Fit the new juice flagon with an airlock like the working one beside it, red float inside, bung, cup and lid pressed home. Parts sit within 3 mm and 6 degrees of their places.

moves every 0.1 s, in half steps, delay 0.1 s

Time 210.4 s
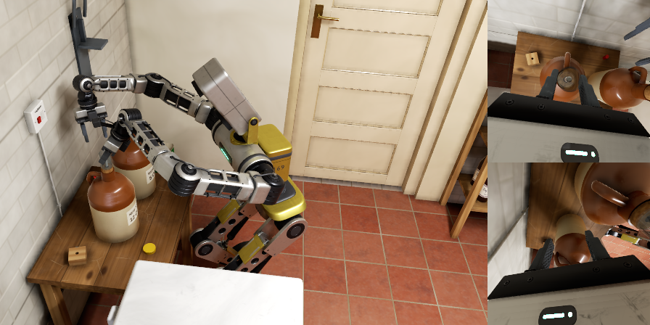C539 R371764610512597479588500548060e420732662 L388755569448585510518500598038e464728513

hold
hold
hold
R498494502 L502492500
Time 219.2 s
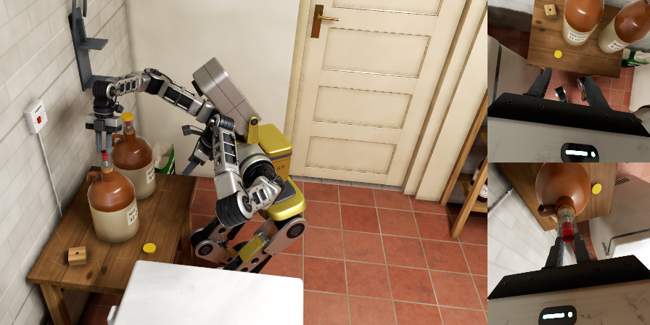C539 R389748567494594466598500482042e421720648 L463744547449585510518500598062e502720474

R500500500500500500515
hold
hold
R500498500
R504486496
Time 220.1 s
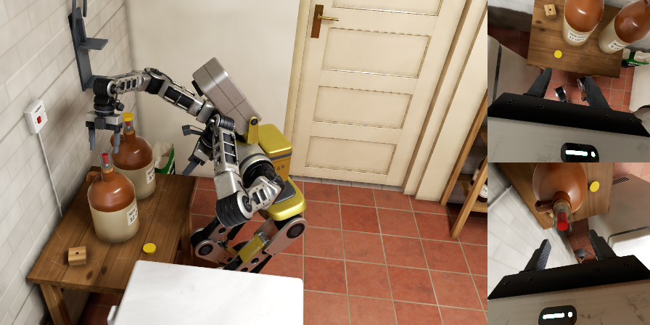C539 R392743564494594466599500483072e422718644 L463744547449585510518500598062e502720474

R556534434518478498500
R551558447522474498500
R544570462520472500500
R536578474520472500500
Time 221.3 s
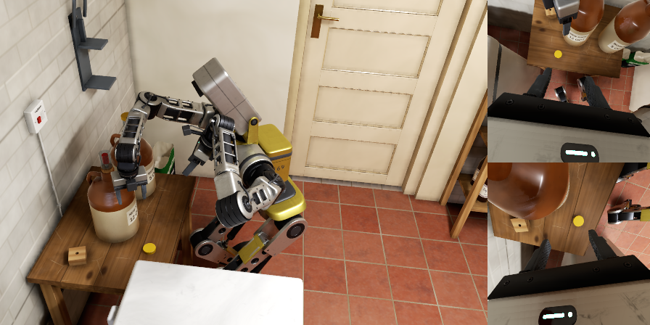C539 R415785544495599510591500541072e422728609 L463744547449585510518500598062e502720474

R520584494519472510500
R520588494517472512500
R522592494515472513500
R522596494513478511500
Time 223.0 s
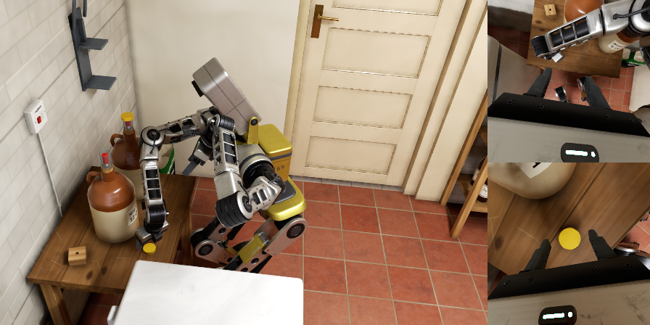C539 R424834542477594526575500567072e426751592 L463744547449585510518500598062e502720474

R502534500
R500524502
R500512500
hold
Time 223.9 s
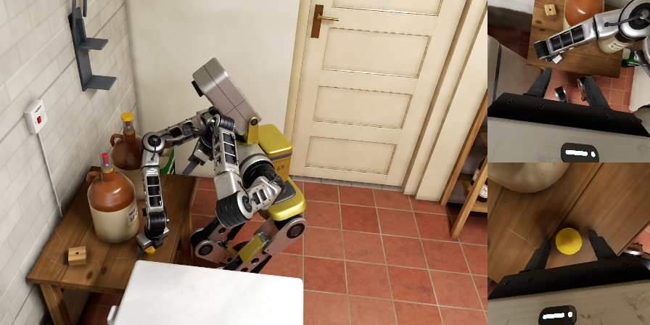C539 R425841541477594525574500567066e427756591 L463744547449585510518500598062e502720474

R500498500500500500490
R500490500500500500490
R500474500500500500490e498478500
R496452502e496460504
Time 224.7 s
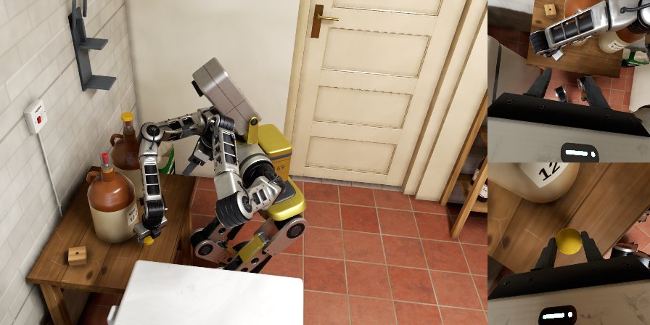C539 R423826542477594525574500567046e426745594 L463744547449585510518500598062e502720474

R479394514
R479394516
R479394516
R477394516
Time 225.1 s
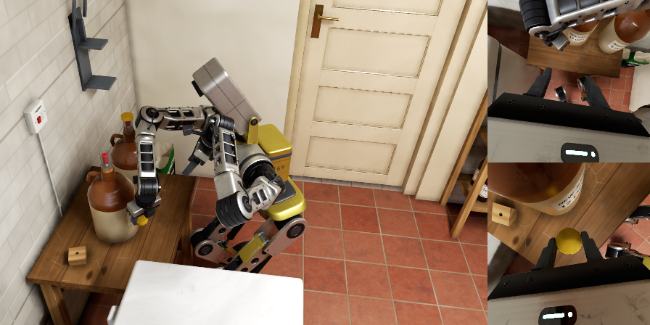C539 R419802545477594525574500567046e424732601 L463744547449585510518500598062e502720474

R477394516
R478394518
R476396520
R474398523e522446520
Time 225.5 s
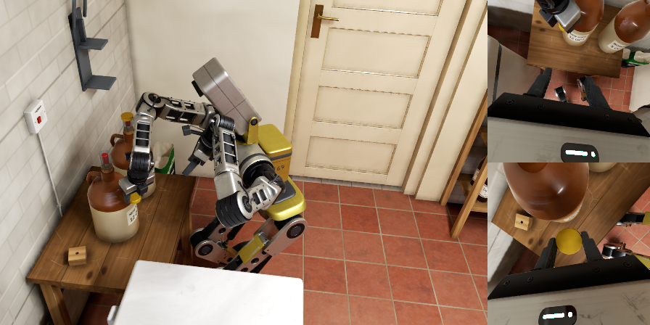C539 R414779549477594525574500567046e426722607 L463744547449585510518500598062e502720474

R472398523e532438517
R468398525e536440515
R463400528e537446512
R455408536e529458513
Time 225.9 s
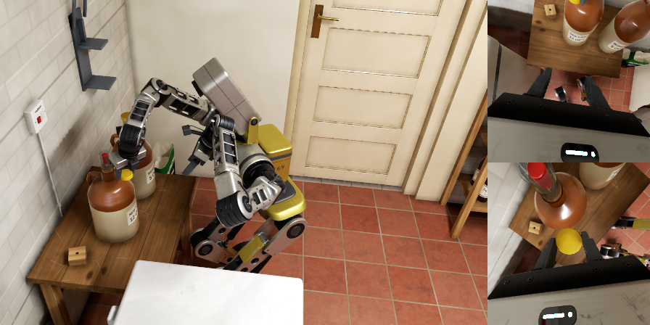C539 R408757554477594525574500567046e431710611 L464744547449585510518500598062e502720474

R446420543e515476515
R437450550
R435486551
R446514541
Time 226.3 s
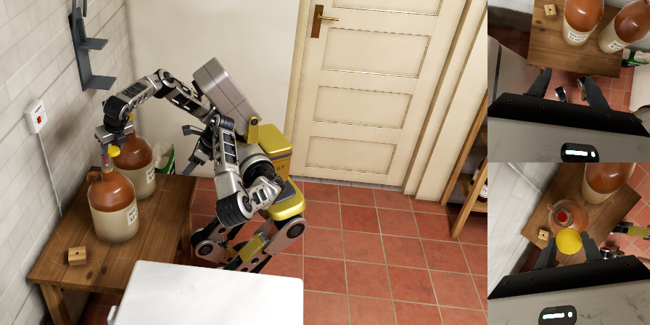C539 R397740563477594525574500567046e435704615 L464744547449585510518500598062e502720474

R466526525
R485524512
hold
hold
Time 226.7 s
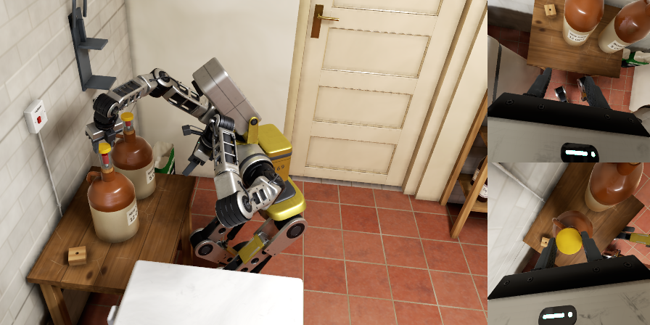C539 R389744569477594525574500567046e431706619 L463744547449585510518500598062e502720474

hold
hold
R502508498
R502516498
R502524500
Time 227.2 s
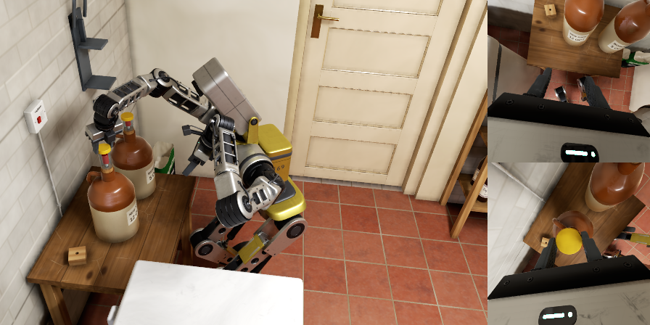C539 R389745569477594525574500567046e431706620 L463744547449585510518500598062e502720474

R500526500
R500526500
R498526502
R498526502
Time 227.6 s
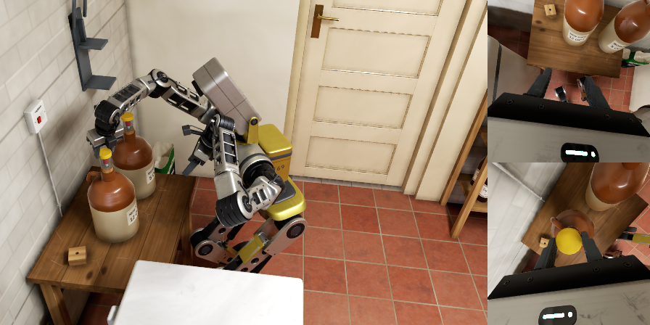C539 R389750569477594525574500567046e430708621 L464744547449585510518500598062e502720474

R496532502
R496534502
hold
hold
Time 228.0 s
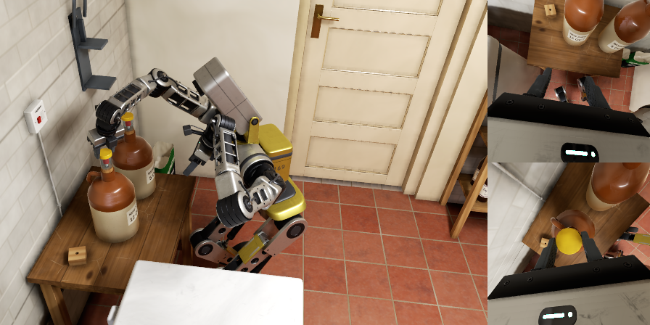C539 R389750569476594525574501567046e429708621 L464744547448585510518500598062e502720474

R498524500
R498514500
R500504500
R500496500
hold
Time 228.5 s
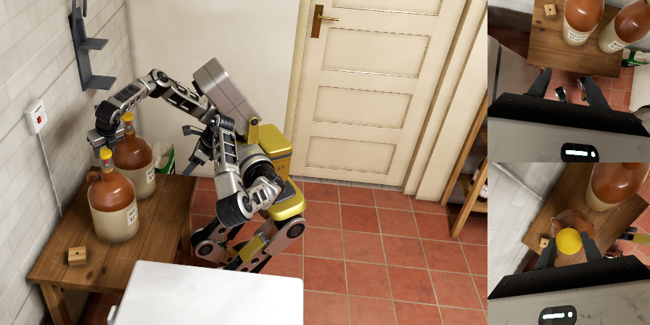C539 R389750569477594525574500567046e430708621 L464744547449585510518500598062e502720474

R502494500
hold
hold
R500500500
hold
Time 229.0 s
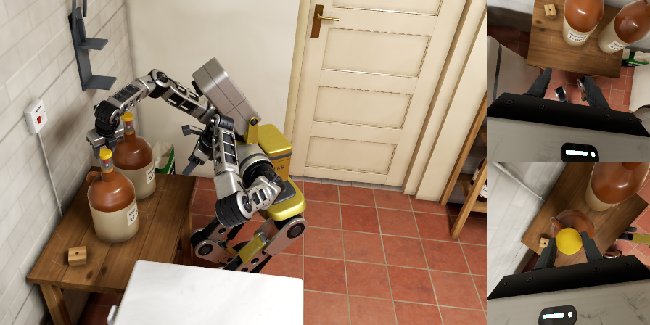C539 R389750569477594525574500567046e430708621 L463744547449585510518500598062e502720474

hold
hold
R500500500500500500540
R500500500500500500540
R500500500500500500528
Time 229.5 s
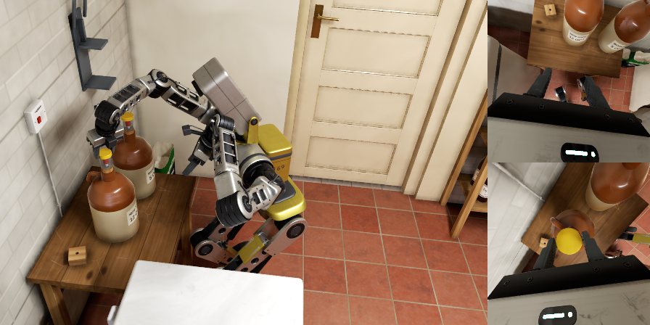C539 R389750569477594525574500567064e430708621 L463744547449585510518500598062e502720474

hold
hold
hold
R502494500
R502480500
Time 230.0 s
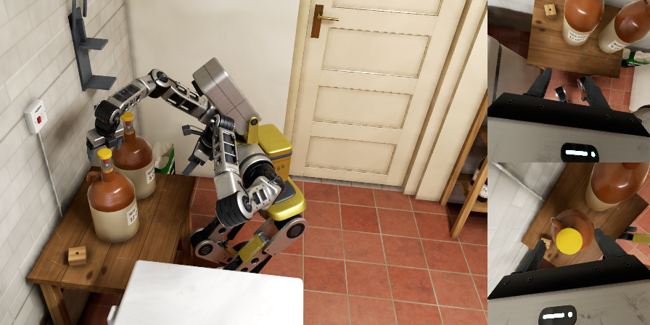C539 R389750569477594525574500567092e430708621 L463744547449585510518500598062e502720474

R506464497
R515452492
R535452487e527476483
R560468478e537466488
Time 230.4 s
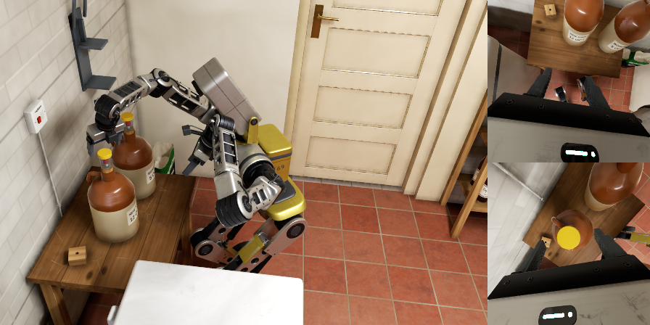C539 R390743568477594525574500567092e432706619 L463744547449585510518500598062e502720474

R574484475e533470493
R574494475e525478494
R562498478e519484492
R545498484e517486492
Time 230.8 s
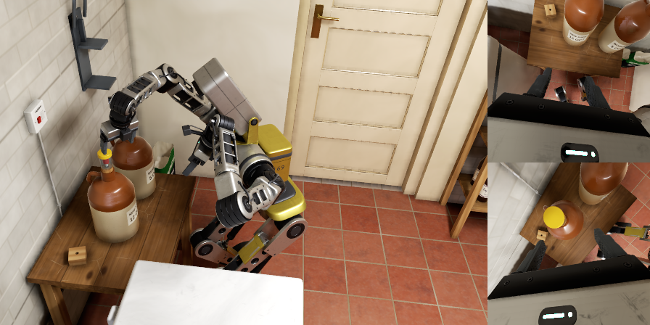C539 R406738563477594525574500567092e440699617 L463744547449585510518500598062e502720474

R527498489e514490495
Re508496497
R502502500
hold
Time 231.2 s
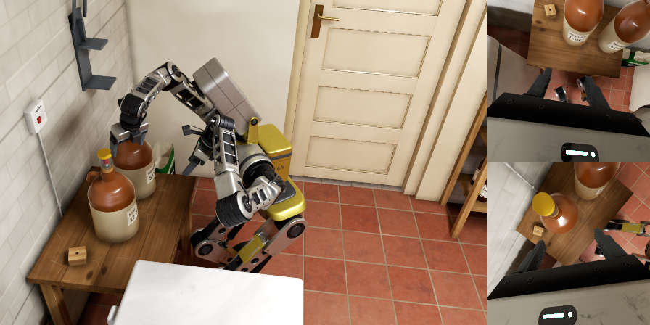C539 R411738561477594525574500567092e441698616 L464744547449585510518500598062e502720474

hold
hold
hold
hold
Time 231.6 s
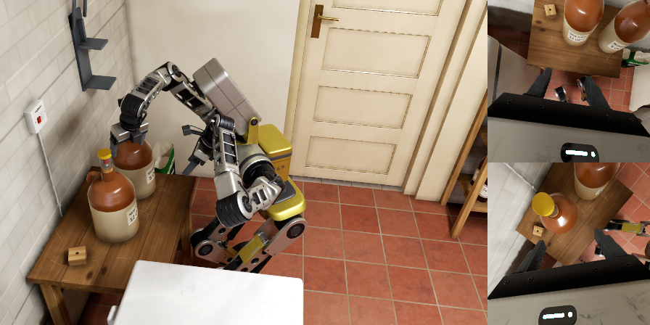C539 R411738561477594525574500567092e441698616 L463744547449585510518500598062e502720474

hold
hold
hold
hold
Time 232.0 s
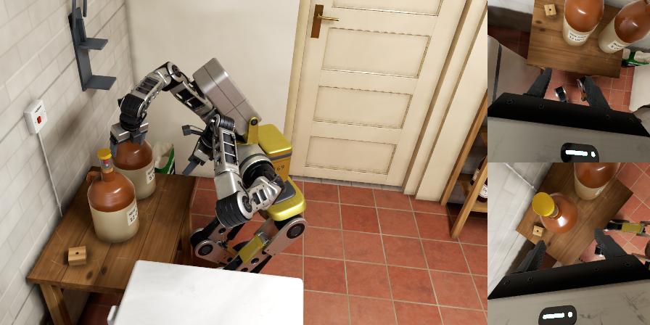C539 R411738561477594525574500567092e441698616 L463744547449585510518500598062e502720474

done
